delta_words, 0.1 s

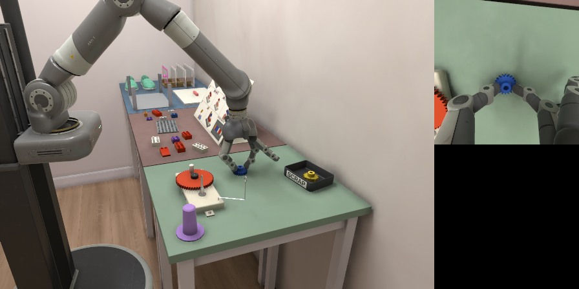R 81 502 959, 8 100 2, 94 -8 33, 24, tips 0 -25 176, 30 121 160, 0 22 178, -30 121 160. Base. Camera 535, 0 41 91, 100 0 0

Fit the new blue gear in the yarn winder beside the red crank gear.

R down 1 tipaway 0 close 4t500502499i500503497m500497500r500503497
